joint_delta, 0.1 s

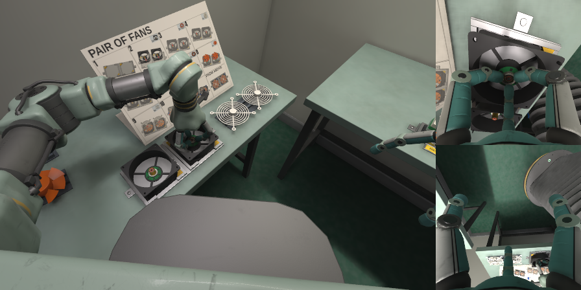R joints 111 80 -91 137 -117 125 91, 297 -356 195, 0 0 -100, -24 97 0, 142, tips 0 -82 147, 71 41 147, -71 41 147. L joints 71 30 -77 105 -145 120 -54, 467 118 29, -2 0 -100, 8 -100 -1, 19, tips 0 19 132, 16 -9 132, -15 -7 132. Torso joints 317. Base. Camera 97 4 541, 57 5 -82, 8 -100 0

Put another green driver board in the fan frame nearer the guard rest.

L499500500500500499500485t500497498i495502497m506503497 B500500500
